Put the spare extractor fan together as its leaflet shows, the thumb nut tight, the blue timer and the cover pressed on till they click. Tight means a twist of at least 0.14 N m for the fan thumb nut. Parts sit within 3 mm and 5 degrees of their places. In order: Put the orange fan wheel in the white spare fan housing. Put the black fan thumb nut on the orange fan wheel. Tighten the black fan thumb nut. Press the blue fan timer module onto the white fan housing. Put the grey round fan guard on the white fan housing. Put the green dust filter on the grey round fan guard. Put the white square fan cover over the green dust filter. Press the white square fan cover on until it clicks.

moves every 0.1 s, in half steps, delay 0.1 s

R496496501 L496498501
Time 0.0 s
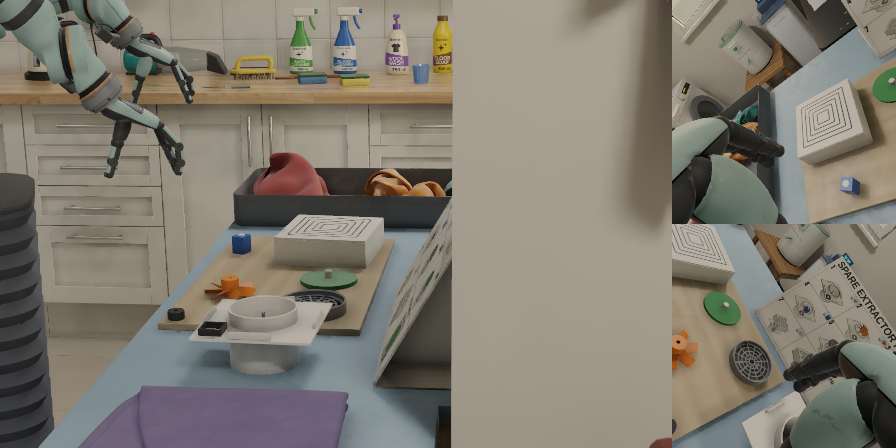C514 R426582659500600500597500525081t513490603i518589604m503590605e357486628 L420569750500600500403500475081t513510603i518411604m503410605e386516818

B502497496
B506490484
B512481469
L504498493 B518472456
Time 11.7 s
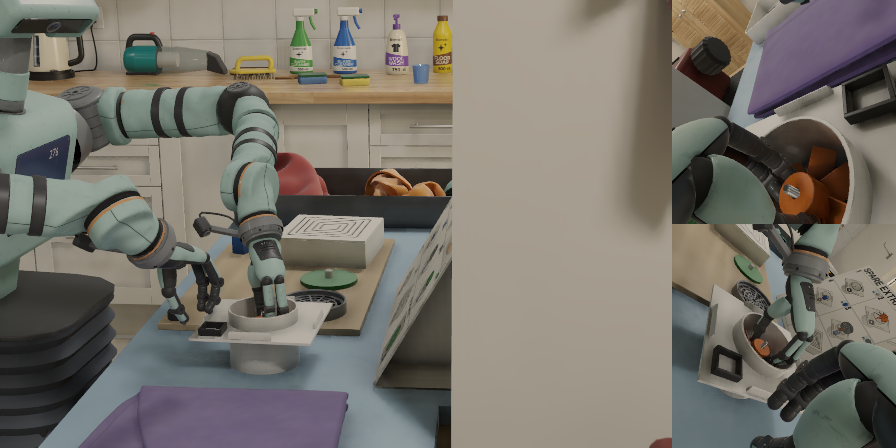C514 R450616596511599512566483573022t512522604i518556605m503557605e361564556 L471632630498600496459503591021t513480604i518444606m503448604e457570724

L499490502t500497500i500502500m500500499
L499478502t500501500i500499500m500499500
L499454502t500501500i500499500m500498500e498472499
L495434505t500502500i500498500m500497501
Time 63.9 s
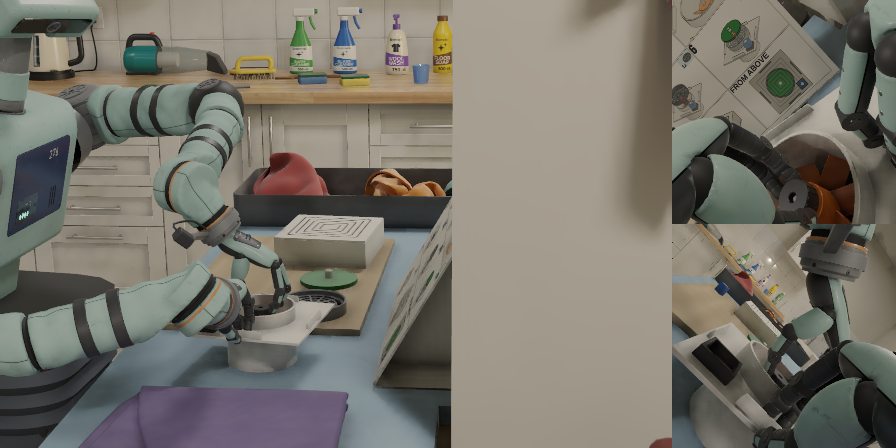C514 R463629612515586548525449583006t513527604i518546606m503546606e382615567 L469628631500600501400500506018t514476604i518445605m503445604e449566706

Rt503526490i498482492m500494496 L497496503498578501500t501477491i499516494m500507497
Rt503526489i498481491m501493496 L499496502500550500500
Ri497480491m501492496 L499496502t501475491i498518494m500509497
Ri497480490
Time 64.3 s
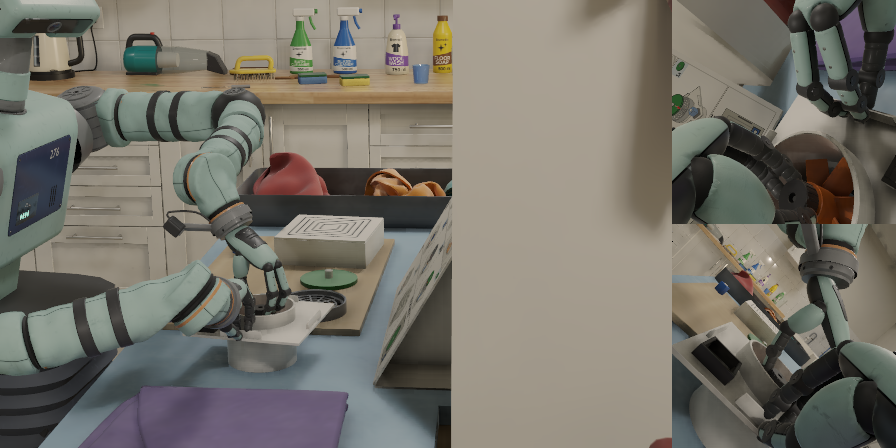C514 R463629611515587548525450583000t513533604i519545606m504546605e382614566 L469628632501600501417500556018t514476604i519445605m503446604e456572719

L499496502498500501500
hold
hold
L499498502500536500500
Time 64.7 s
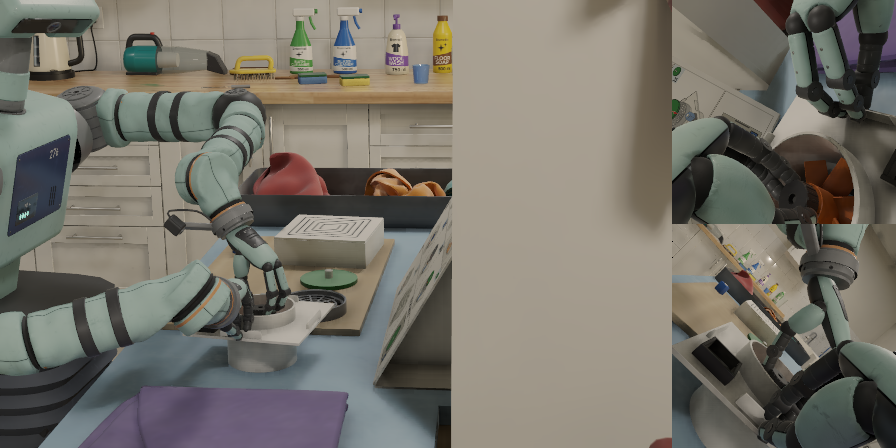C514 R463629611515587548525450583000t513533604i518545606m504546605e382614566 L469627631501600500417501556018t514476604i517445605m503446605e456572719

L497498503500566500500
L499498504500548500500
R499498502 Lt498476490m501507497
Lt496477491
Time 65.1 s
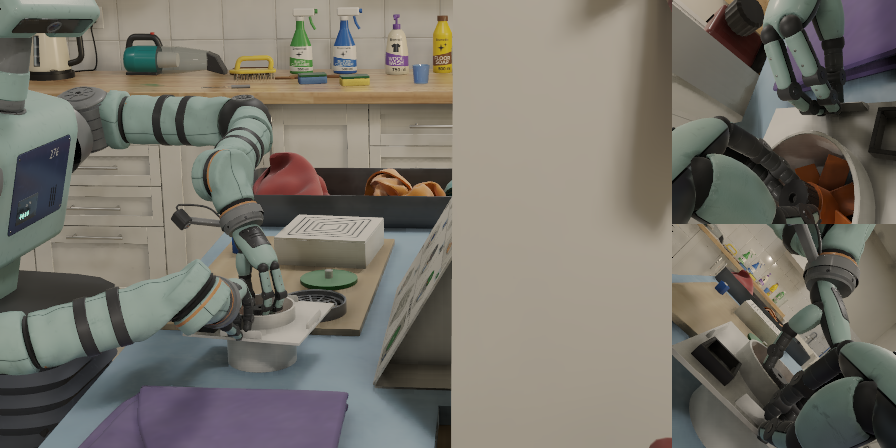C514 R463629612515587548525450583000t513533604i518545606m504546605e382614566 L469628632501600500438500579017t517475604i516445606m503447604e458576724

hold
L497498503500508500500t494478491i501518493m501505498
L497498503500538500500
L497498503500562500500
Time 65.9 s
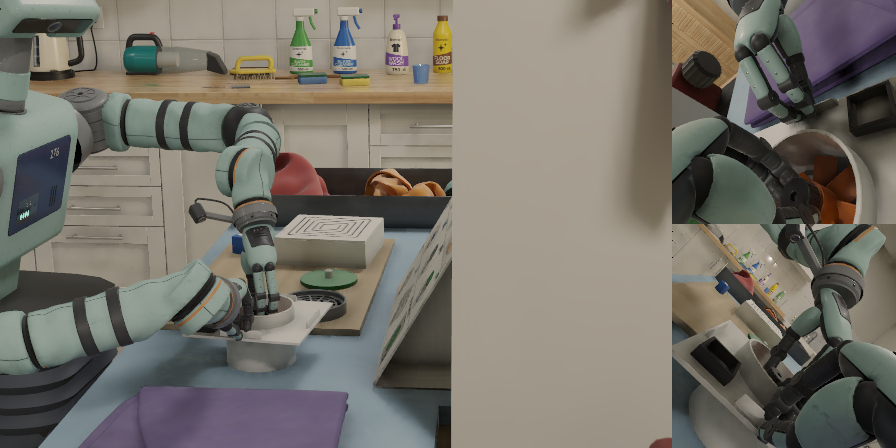C514 R463629611515587548525450583000t513533604i518545606m504546605e382614566 L469628632501600500467501594017t516475604i517444605m503448604e459579728

L496498501500518500500
L496498501500530500500
L496498501500522500500
L496498501500510500500t493476490
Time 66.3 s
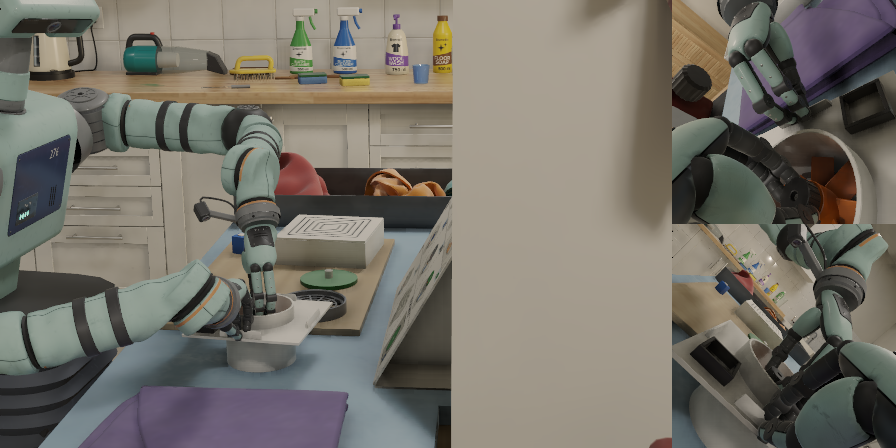C514 R463629611515587548525450583000t513533604i518545606m504546605e382614566 L469628632501600500479500598017t516475604i517444605m503448604e459581728

hold
hold
L495498504500514500500
L495498504500522500500
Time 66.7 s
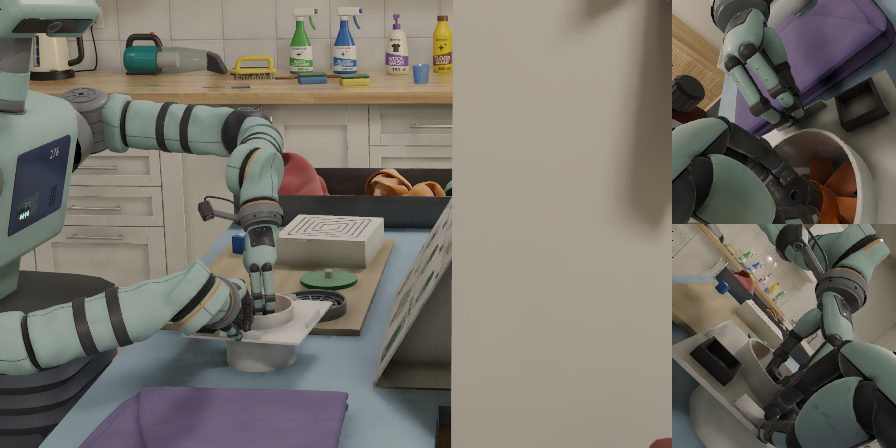C514 R463629611515587548525450583000t513533604i518545606m504546605e382614566 L469627632501600500481500598017t515475604i517444605m503448604e458581728

L496498501500516500500t492477490
L496498501500508500500
hold
Lt491476490m500503499
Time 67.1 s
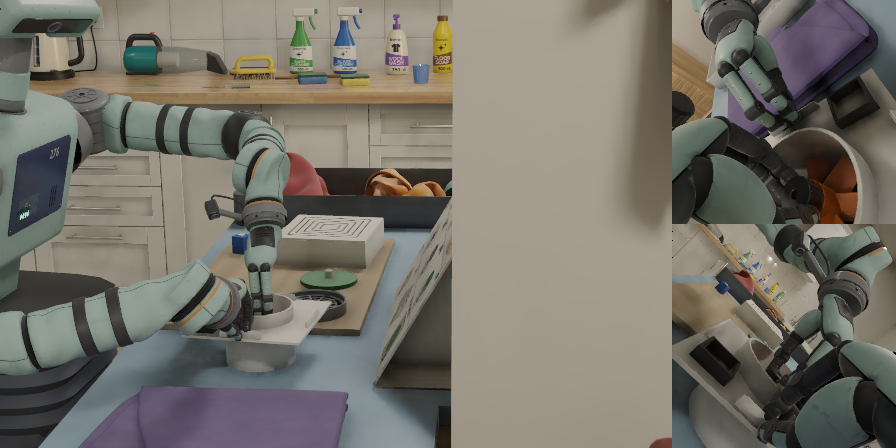C514 R463629611515587548525450583000t513533604i518545606m504546605e381614566 L469627632501600500491500600016t516475604i517444605m503449604e458583728

Rt504524488m500493496
Le496530495
Le492558492
Le487568489
Lt491477491e483566484
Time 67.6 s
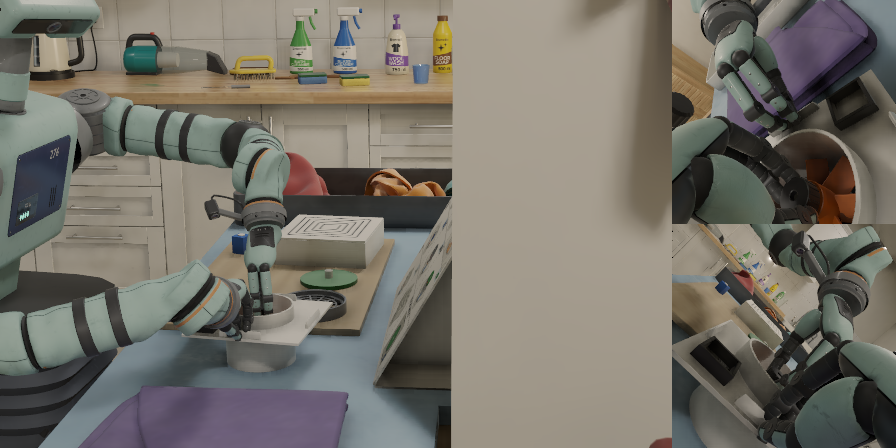C514 R463629611515587548525450583000t513533604i518545606m504546605e382614566 L469627632501600500491500600017t514475604i518444606m502448604e458589728

Le483554484
Lt492479491i499519493m502505498
hold
hold
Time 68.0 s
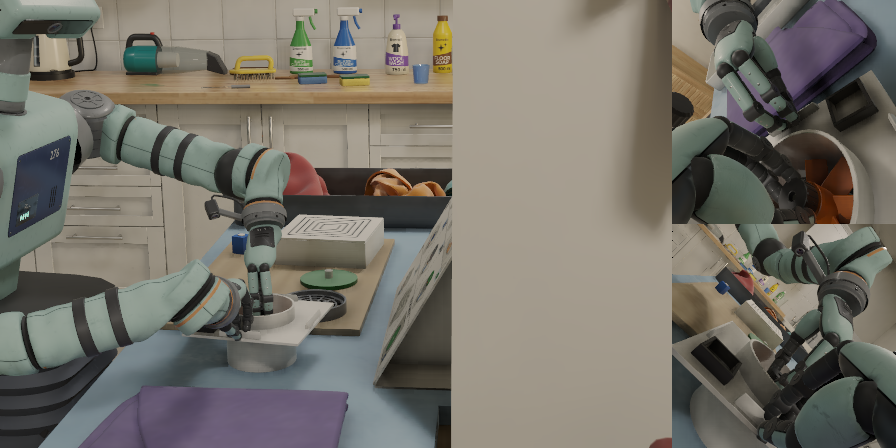C514 R463629611515587548525450583000t513533604i518545606m504546605e382615566 L469628632501600500491501600017t513475604i518444605m502447605e455599726

Rt501512495i499490496m500496498 L497494503t495489496i500509497m501502499
R499494502t499500500i500499500m500499500 L497488503t500499500i499500500m499500500
R497486497t500499500i500501500m500501500 L497464505t500501500i500499500m499499500
R496478493t500498500i500502500m500502500 L496444514t500502500i500499500m500499500
R495476495t500497500i500502500m500503500 L491454550500506500500t500503500i500499500m500498500
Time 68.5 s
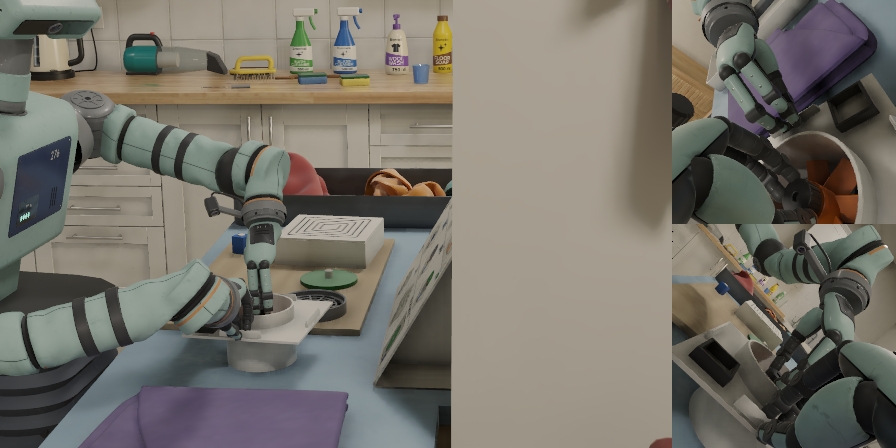C514 R463628611515587548525450583001t513533604i518546606m504547605e381614566 L469625632501600500492500600019t513476604i518442606m502446605e456597726

R498480501t500494500i500507500m500506500 L487474587500508500500t500508500i500493500m501492500
R501480504498500501500t500491500i500511499m500509500 L485488604501510502500t500513500i500488500m501486500
R504476505497502503500i500509499 L486496608501512502500t500517500i500484499m501482500e501518591
R508476508493504506500 L486500606501514502500t500516500i500486499m501484500e494518591
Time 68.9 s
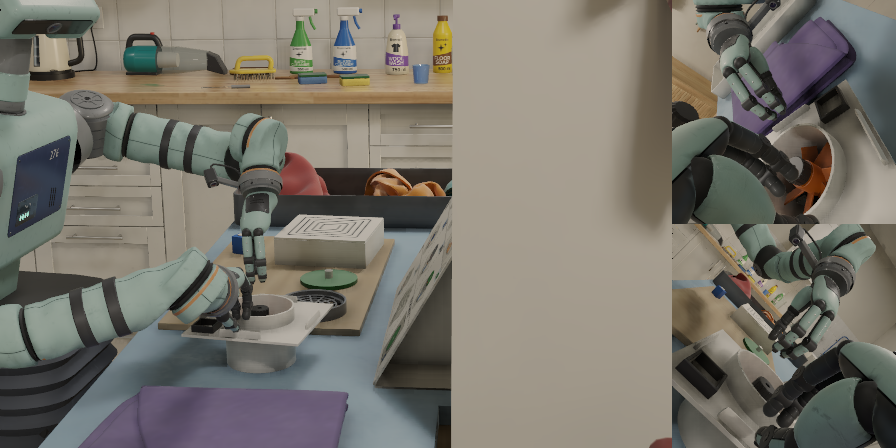C514 R462624610515587548525450583012t513528604i518551606m504552605e382612565 L466618647501600499497501600032t513483604i518437606m503439605e458596740

R513476511490506509500i500502500 L483500604502514501500i500492500e490512590
R516478514489508511500 L484502606502514501500t500505500
R519480515489508511500t500499501 L486502606502516501500
R519482515489508511500 L486502606503516503500
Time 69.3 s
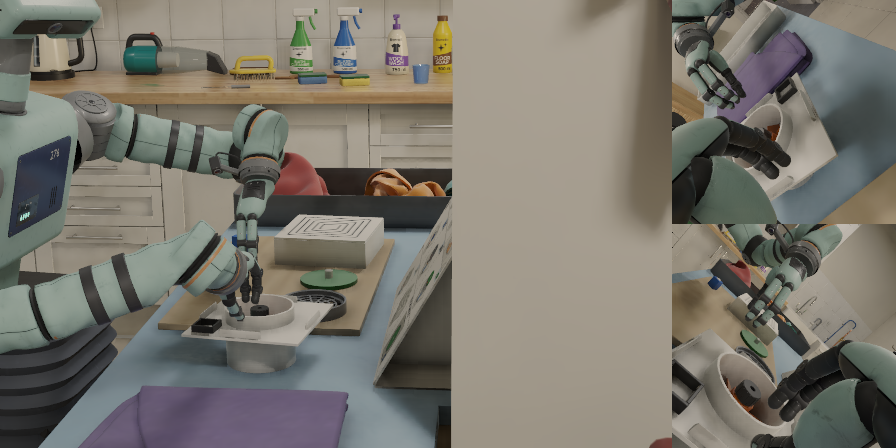C514 R465619612511590541532457585022t513523604i518557605m504557605e386607564 L463618670501600499507501600061t513498604i518423605m504424605e456599762

R519484515487508512500 L486504606503516503500
R519486515487508514500 L486504606502518501500
R518488514489508513500 L484504606501518502500e452502582
R518488514489508513500 L483506604501518502500
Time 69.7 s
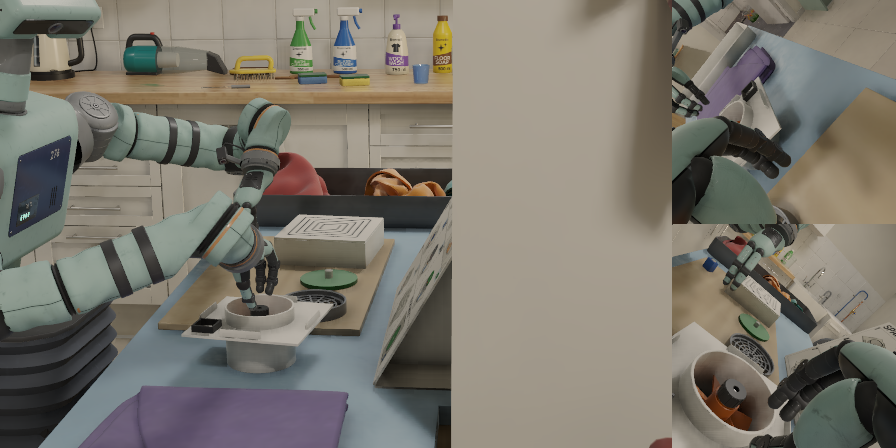C514 R470617615503595533541469586022t513522605i518557605m504557605e392601565 L460619693501600499520501598062t513498604i518424606m504423605e448598782

R518488514489508513500 L485508604502518501500
R518490514489508513500 L485508604502516501500
R521492515489508513500 L485508604502516501500
R521494515489508513500 L486508606502516501500
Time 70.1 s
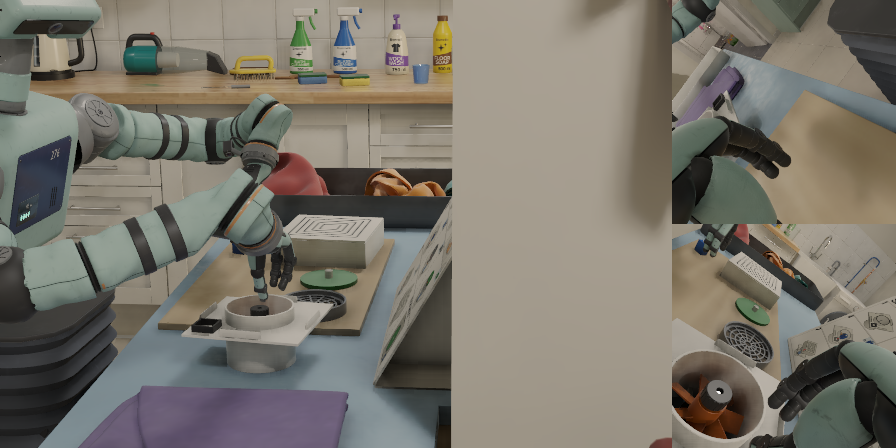C514 R474615617494597525548481585022t513522605i518557605m504557605e399596568 L457621715501600499532501595062t513498604i518424606m504423605e435596799

R520494513491508513500 L485508604502514501500e432474554
R518496514493508512500 L485510604502514501500e434472545
R518500512493506510500 L483512604502514501500e433468542
R516504512494504508500 L483512602502512501500e437468534
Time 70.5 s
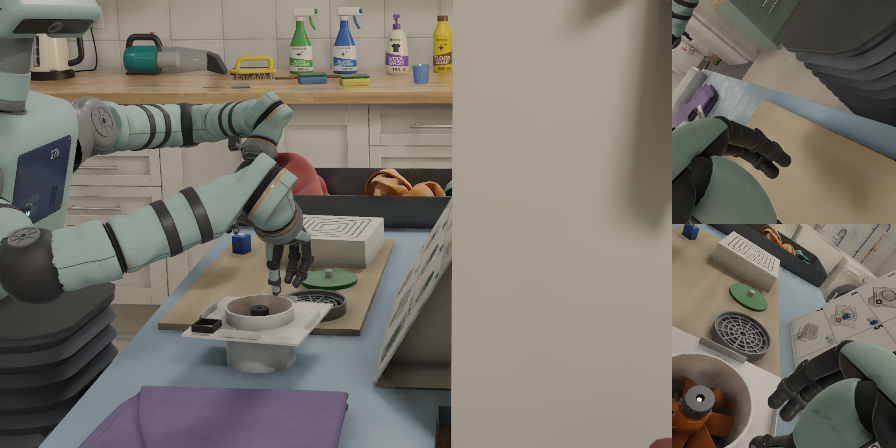C514 R479615620485597519555492583022t513522605i518557605m504557605e407591572 L454623738501600499543501590062t513498604i518424606m504423605e419590812

R513506509495504505500 L484514600502510501500
R507506504495504505500 L488518582502508501500
R502506501 L488518561502506501500
L491510534
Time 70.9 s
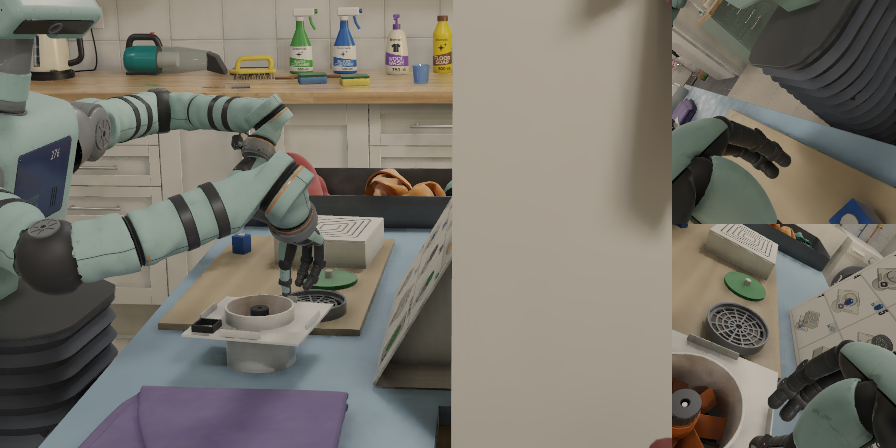C514 R482617622479597515558499582022t513522605i518557605m504557605e411590575 L451627760500600498550501587062t513498604i518424606m504423605e404584819

L495504512
R498498499
L498496501502500499500
hold
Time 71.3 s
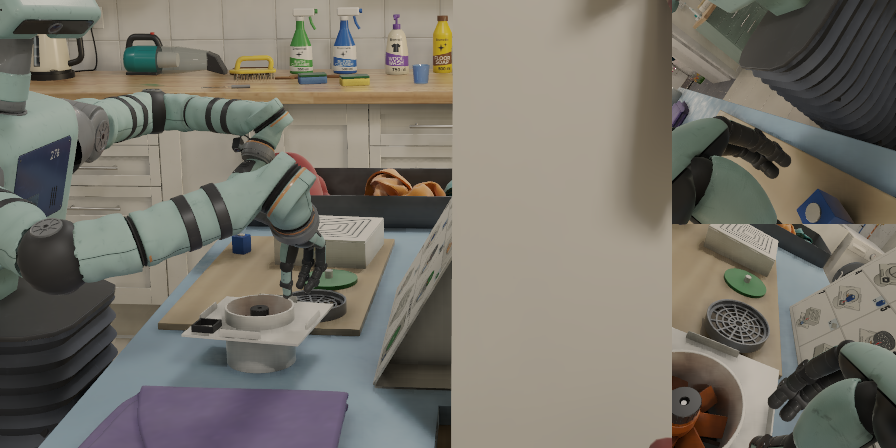C514 R482617622480597515558499582022t513522605i518557605m504557605e411591575 L451629763500600499550501586062t513498604i518424606m504423605e403584819

hold
L498498499
R497498497 L497498497
L497496497
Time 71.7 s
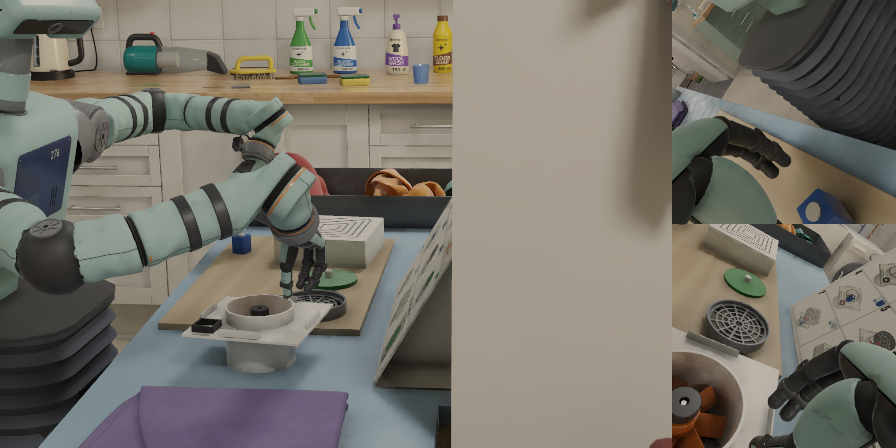C514 R482617622480597515558499582022t513522605i518557605m504557605e411591575 L451629763500600500550500586062t513498604i518424606m504423605e403584819

hold
hold
L495522497500502500500t500497500i500501500m500502500
L497542497t500491500i500507500m500508500
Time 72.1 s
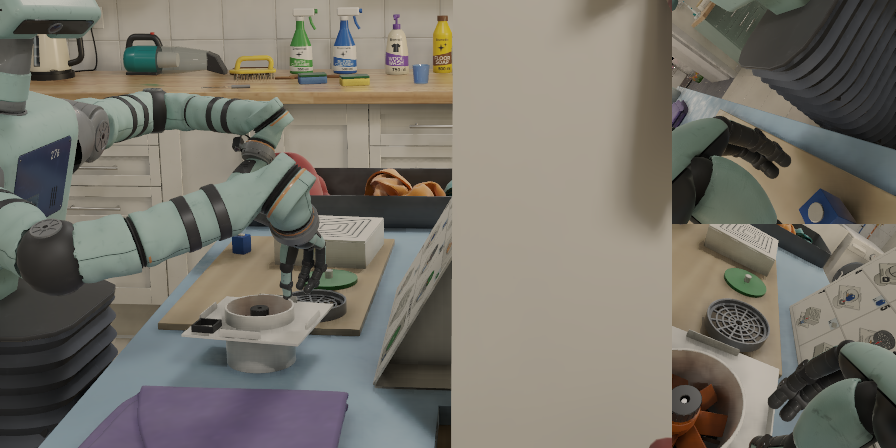C514 R482617622480597515558499582022t513522605i518557605m504557605e411591575 L451629762500600500550500586062t513498604i518424606m504423605e404584819

L498538499t500487500i500511500m500512500
L498524499t500488500i500511500m500512500
R496496499 L498510499t500489500i500511500m500512500
Lt500490500i500512500m500511500
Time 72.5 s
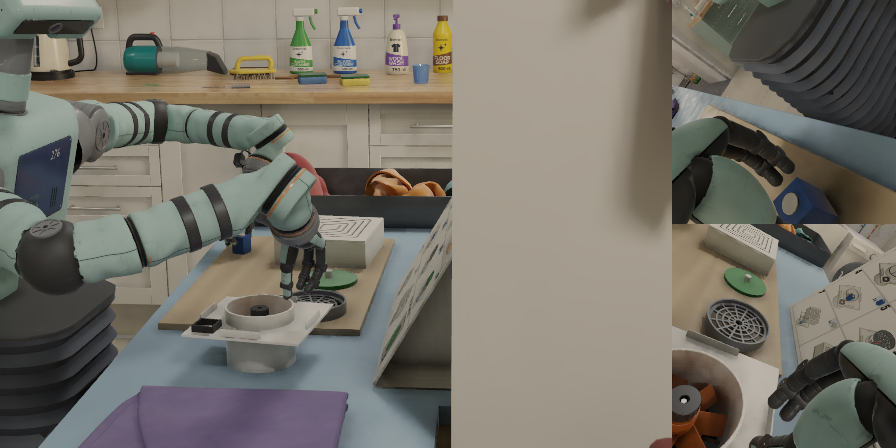C514 R482617622480597515558499582022t513522605i518557605m504557605e411591575 L451637762500600499551501586038t513486604i518434606m504435605e404590819

Lt500498500i500503500m500501500
Lt501486496i499511497m500505498
Lt500498500i500503500m500503500
Lt500501500i500501500m500502500
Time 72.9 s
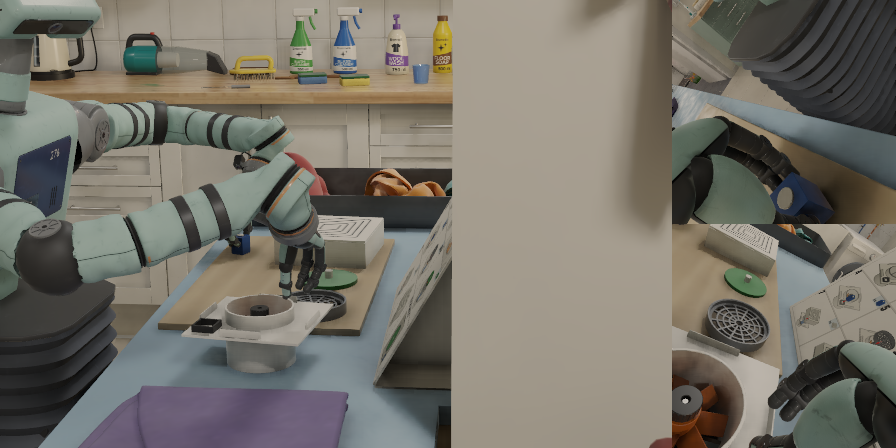C514 R482617622480597515558499582022t513522605i518557605m504557605e411591575 L451637762500600500551501586025t513479604i518442605m504441605e404590819

Lt501488497i500510497m500503499
Lt503472489i499518493m500507497
Lt504464483i499523490m500510496
hold
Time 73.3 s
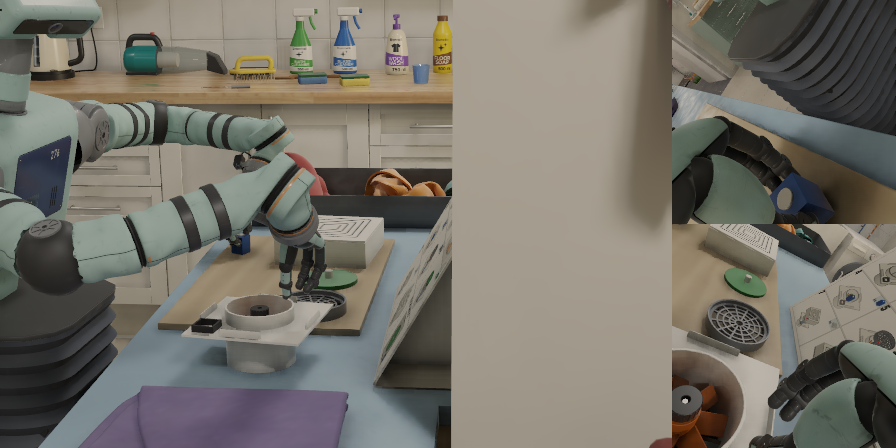C514 R482617622480597515558499582022t513522605i518557605m504557605e411591575 L451637762500600500551500586021t513478604i518445605m504443604e404590819

Lt505465483i498524490m500512495
Rt500504500i500498500m500498500 L498494499t506468486i495521492m500512496
R498494499t500506500i500495500m500495500 L497474488t506471488i496519493m500511496
R498492499t500506500 L496452472t505475491i499517494m501508497
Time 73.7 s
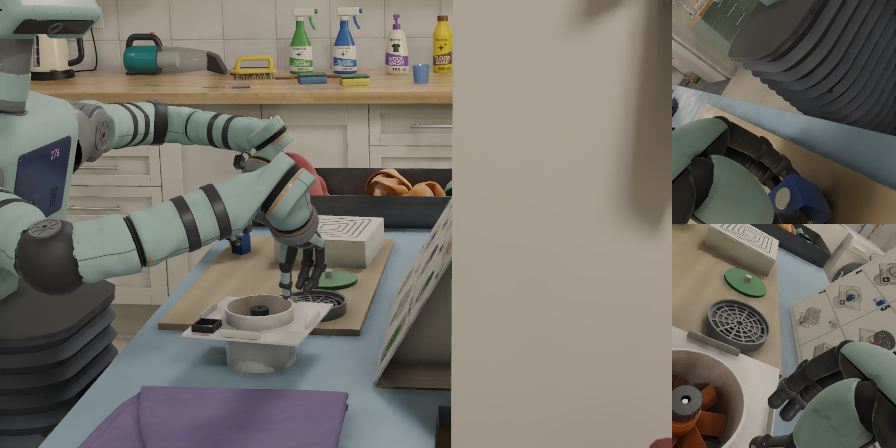C514 R482617622480597515558499582022t513522605i518557605m504557605e411591575 L451637762500600500551501586020t511477604i517445605m503443605e404590819

R498492499t500506500i500495500m500495500 L496448441500498500500t504480494i497513496m500507498
R498492499t500506500i500495500m500495500 L496456412500496500500t504485496i498510497m500505499
R498490499t500506500i500495500m500495500 L498464397499496498500t503488497i500508498m500503499
R498490499t500506500i500495500m500495500 L497470393498496499500t502490497i499507498m500502499
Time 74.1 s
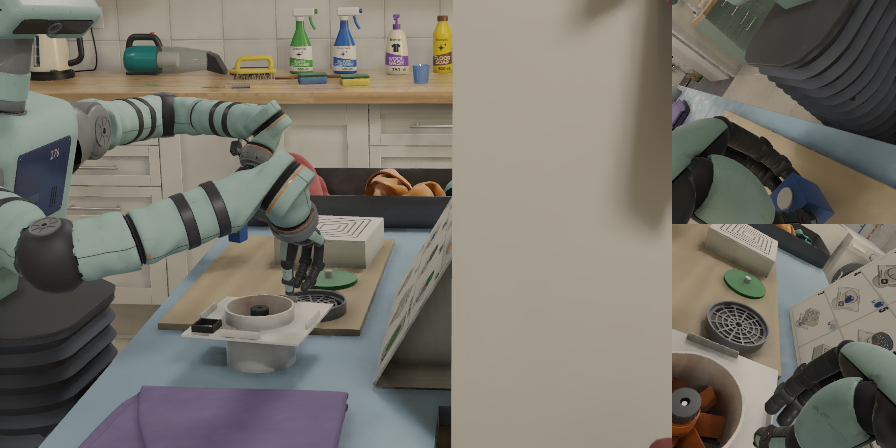C514 R482616622480597515558499582008t513530605i518551605m504551605e411590575 L450628749500600500550500587021t513478604i518445605m503444605e411586816

R498494499500502500500t500506500i500495500m499495500 L497474391498494501500
R498500499i500494500m499495500 L497476391498494501500t501486496i499509497m500503499e581542440
R498506499t500505498i500497499m500499499 L496476389498494499500t501481494i500513496m500505498e580540430
R498508499t501515494i499490496m501495498 L496478389498492499500t502475491i500517494m500507498
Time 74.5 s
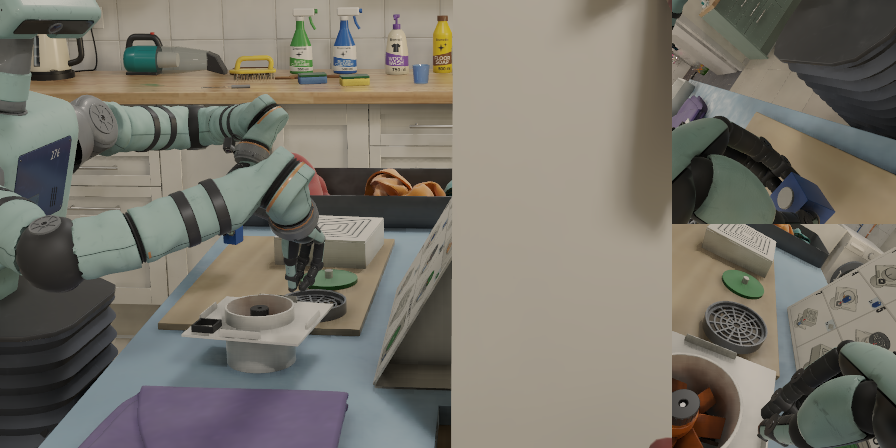C514 R482616622480597515558500581000t513536605i518545606m503544605e411590575 L450622723500600501546499589021t514478604i517444605m503444605e432594802

R498508499t502519491i498487494m501494497 L496482389498492499500t502474490i500518493m501508497
R498510499t502517493i499489495 L496482389498494499500t503474490i499519493m501509497
R498510499t502508497i500496498m500498499 L496482389496494499500
R498510501t502502499i501500500m499500500 L496484389496492499500t502476491i498517494m500508497
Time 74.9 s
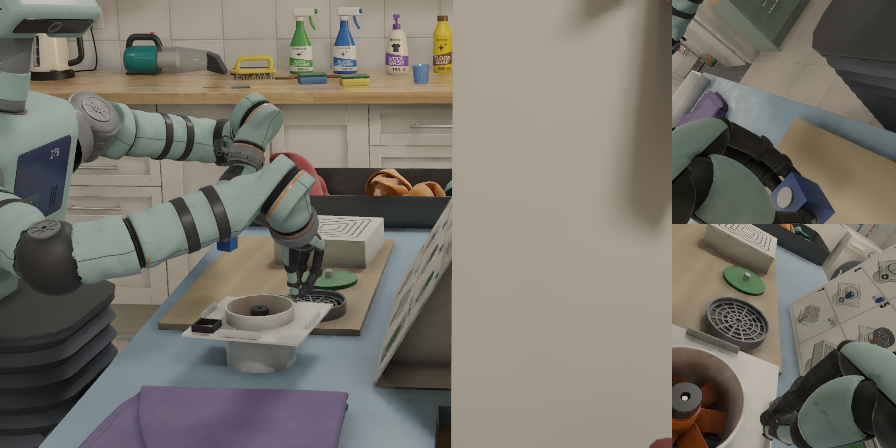C514 R482618621480597515559500581000t510538604i517541605m504543605e411591575 L450619702500600501543499590020t513477604i519445605m504444605e444596788

R498508501 L496486389498492499500t502478492i499515495m500507498e546510396
R498508501i500499499 L496488389498492499500t502480493i499514495m500506498e539508394
R498508501 L496488389498492499500t502481494i499514496e531502394
R496506501500502500500 L497490391498492499500t501482494i499513496m500506498
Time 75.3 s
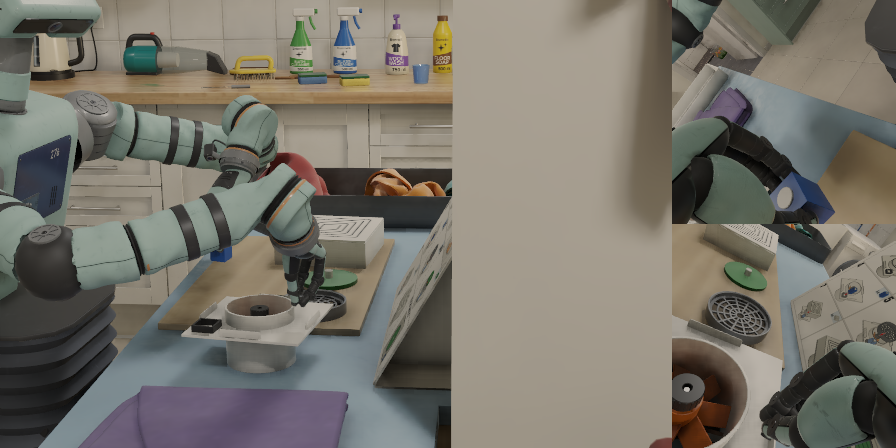C514 R482621621480597515559499581000t512537604i518544606m503543605e410592575 L450616678500600500538500593020t513477604i518444605m504444605e455597766

R496504501 L497492391498494499500t501483495i499512496
R496506501m501499500 L497492391498494499500t501484495m500505498
R499504502 L496494389498494499500
R499502502 L496498389498494499500i500512497
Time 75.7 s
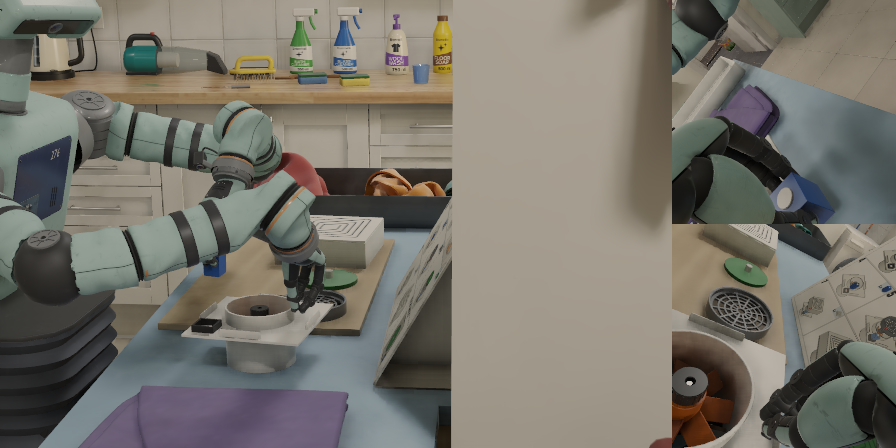C514 R482623621480597516559499581000t512537604i518544605m503543605e410594575 L450615653499600501533500594021t513477604i517444605m503444605e459594743

R499502502 L497502391498494499500t501482495
R499502502 L496506395
R497502503 L497516416497496497500
R497500503 L498524440
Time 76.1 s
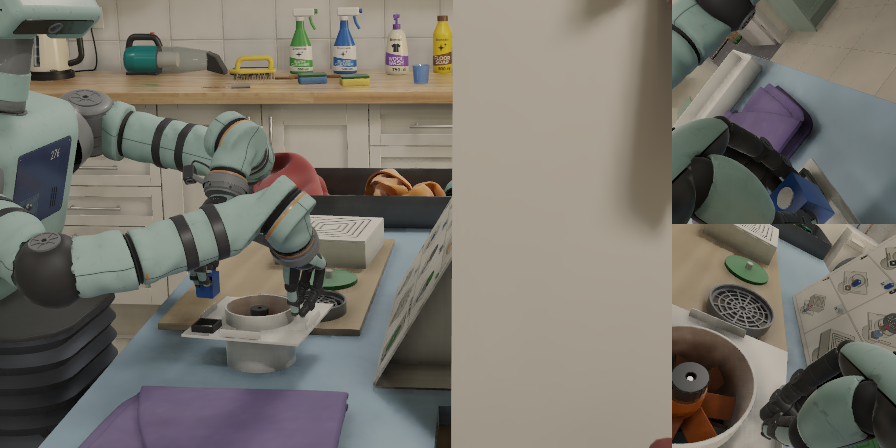C514 R482624621480597516559499581000t512537604i518544605m504543605e410594575 L450616629499600501530499595021t513477604i518444606m503444605e455591720

R499498502 L498516469t501484495
L497504490t501485496i499511497
Lt501486496
Ri500497499
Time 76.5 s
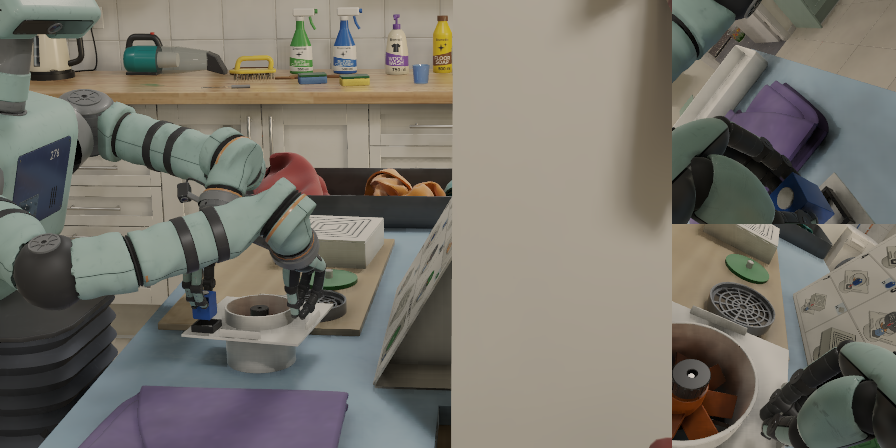C514 R482625621480597516559499581000t512537604i518544605m504543605e410595575 L450620621500600500529500596021t513477604i518444606m503444605e452592713

Li500510497m500504499
Lt501486496
Rt500503499 Lt501487496
R497496505 L499498504
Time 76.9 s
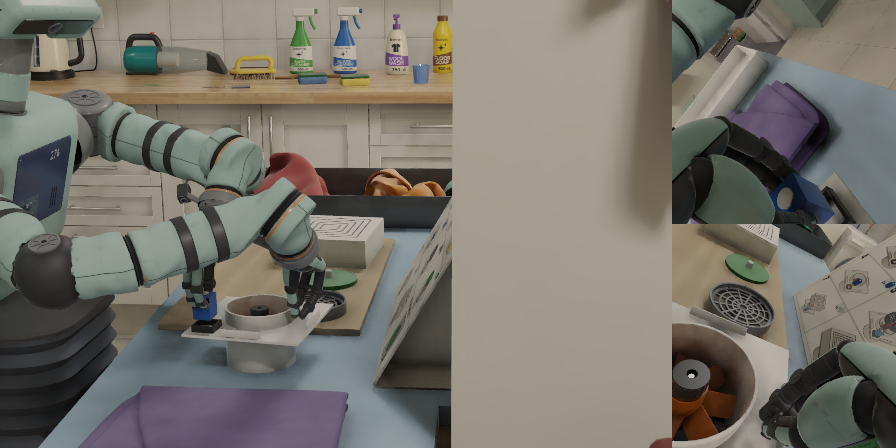C514 R482625621480597516559499581000t512537604i519544605m504543605e410595575 L450620621500600500529500596021t513478604i518444606m503443605e452593713

hold
Lt501485496i499510497
Rt501503499 Lt502482495i499512496m500506498
hold
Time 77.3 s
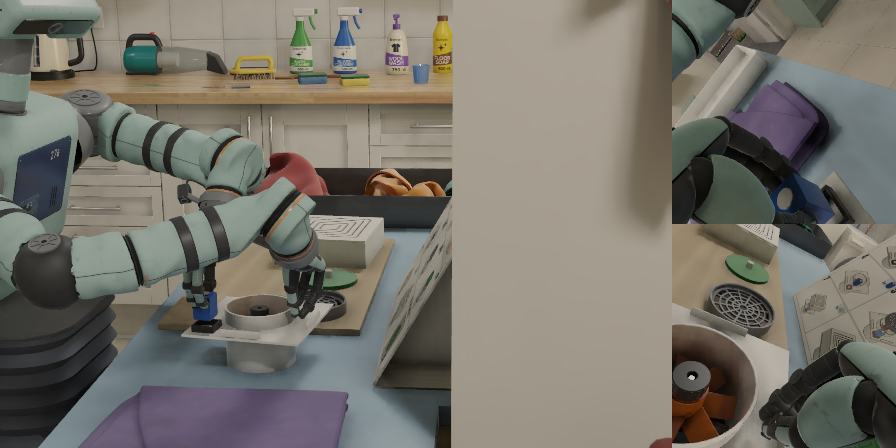C514 R482625621480597516559499581000t512537604i519544605m504543605e410595575 L450620621500600500529500596021t513478604i518445606m503444605e452593713

R499502502 L497498503498498501500
R499510502 L497502505496496501500
R499514502 L500504506496496501500t501483495m501505498
R499512502 L499506504
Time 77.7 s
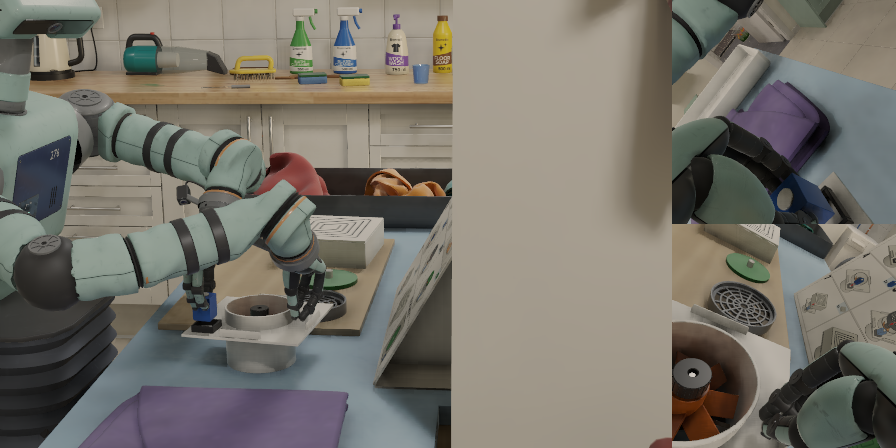C514 R482627621480597516559499581000t512537604i519544605m504543605e410596575 L450621621500600498527502596021t513478604i517445605m503444605e452594715

R499506502 L499508502t501484496i500511497
R498504501499500502500 L499508502
L501506502
R501504502 Lt502484495
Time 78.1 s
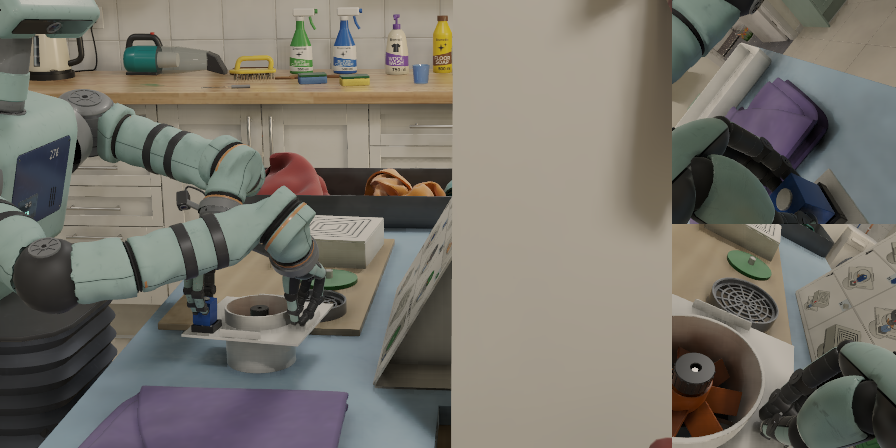C514 R482628621480597516559500581000t512537604i519544605m504542605e410596576 L450622621500600497526503596021t512478604i518445605m504444605e452595715

L499504502
hold
Lt503482495
L501498502t504480494i499513496m500507498
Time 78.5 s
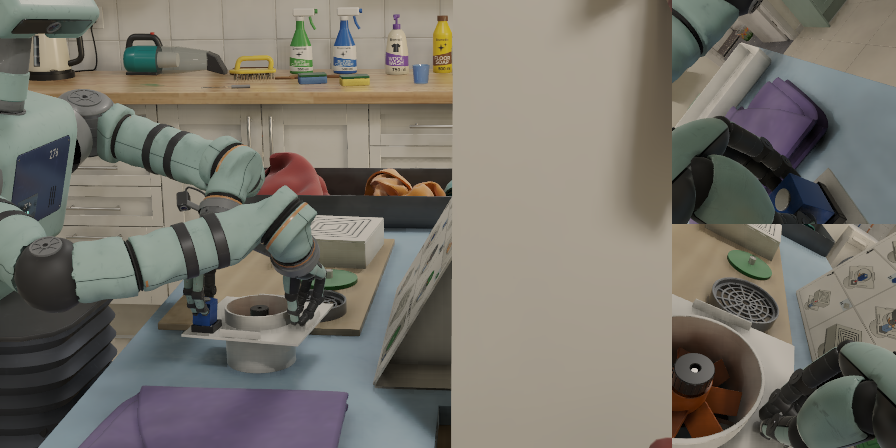C514 R482628622479597515559500581000t512537604i519544605m504542604e410596576 L450622621500600497526503596021t512478604i518445605m504444605e452595715

L499488502t504479494
L499482502
R498504501 Lt502481494m500506498
Lt501483495i500512496m500505498
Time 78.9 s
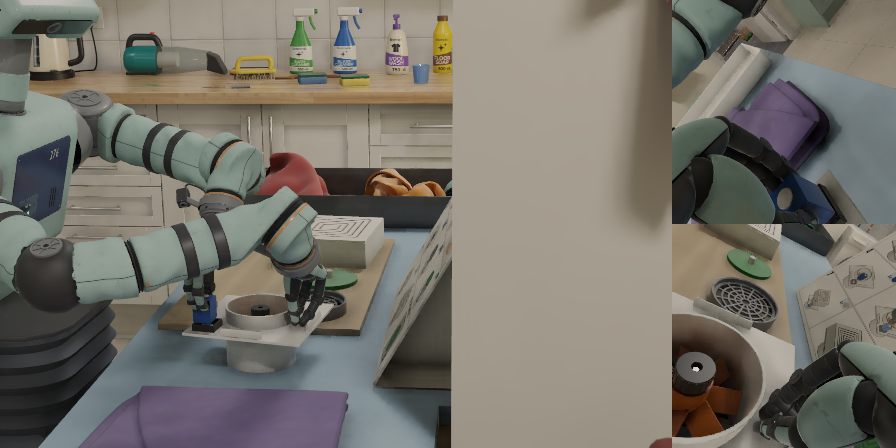C514 R482628621479597515559500581000t512537604i519544605m504542605e410596576 L450621621500600498526502596021t513477604i517444606m503444605e452594715

Lt501485496i500511497
Lt501487496i500510497m500504498
Li500509497
L501496502499500498500t501488497
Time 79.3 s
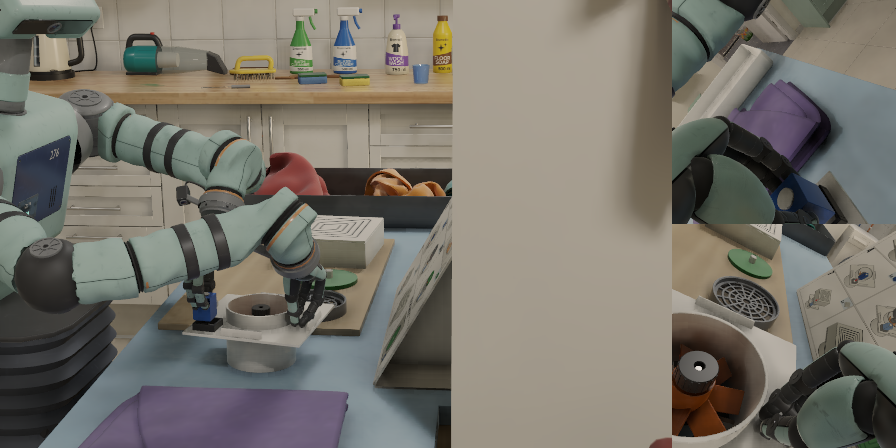C514 R482628621479597515559500581000t512537604i519544605m504542605e410596576 L450620621500600498526502596021t513478605i517444606m503444605e452594715

L502494501501506498500t501486496
L502496501501510498500t501481494i499512496m500505498
L502500501t502478493i499514496m501506498
L501504502t502478492
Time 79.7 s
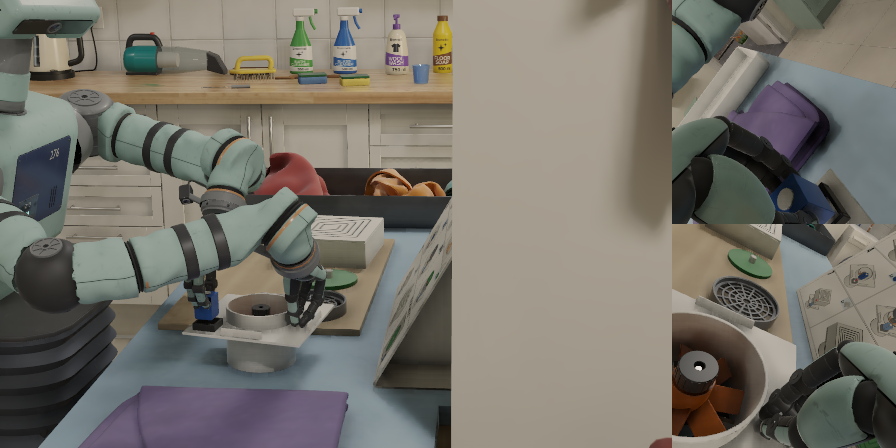C514 R482628621479597515559500581000t512537604i519544605m504542605e410596576 L450620621501600498530501595021t513478604i518445605m503444604e452593714

L499508502m501507498
L499508502t502479493
Lt501481494m500507498
Lt501483495i500513496m500506498
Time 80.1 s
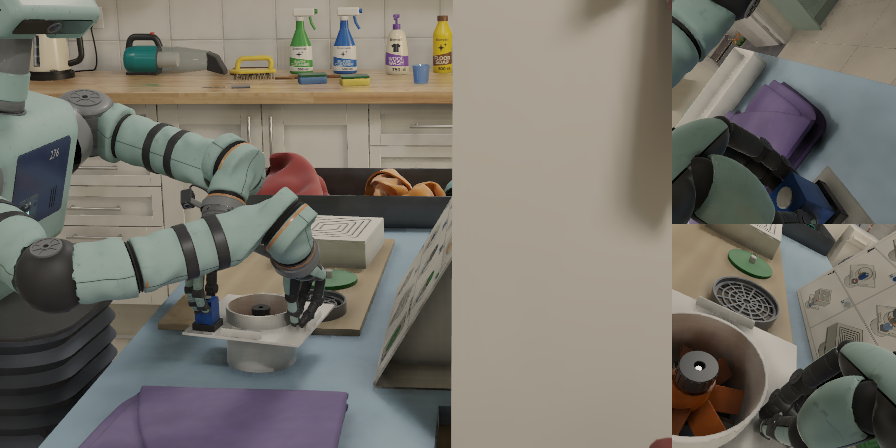C514 R482628621479597515559500581000t512537604i519544605m504542605e410596576 L450622621501600498531502595020t513477604i517444606m504444605e452595714

Lt501484495i500512496
Lt501485496i500511497m500505498
L501500502t502480493i499514495m500507497
R501504502 L501502502t504468486i499522491m500511495
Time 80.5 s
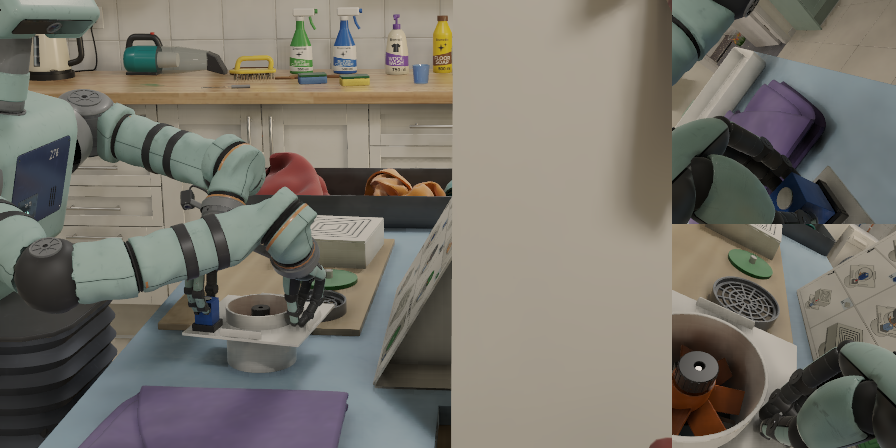C514 R482628621479597515559500581000t512537604i519544605m504542605e410596576 L450622621501600498531501595021t513478604i518444605m504444605e452595714

L501506502t504464482i499525489m500513495
L501510502t504463482
L501512502
R500504500 L502514501t504464482i500525489
